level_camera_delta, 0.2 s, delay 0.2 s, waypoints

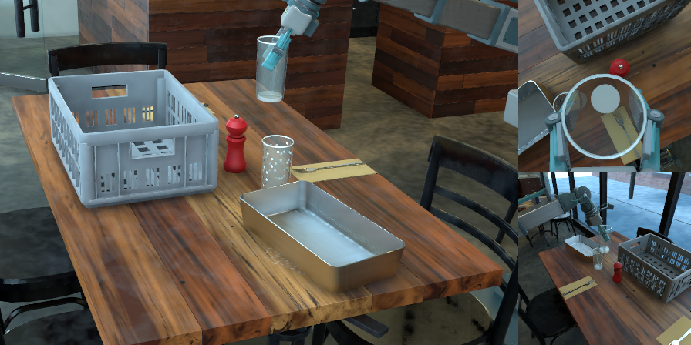R 47 463 1648, -48 88 1, 2 0 100, 62. Base. Camera 747, 2 41 91, 100 -5 0

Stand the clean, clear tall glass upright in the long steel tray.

R534508391500484500487 B500501500
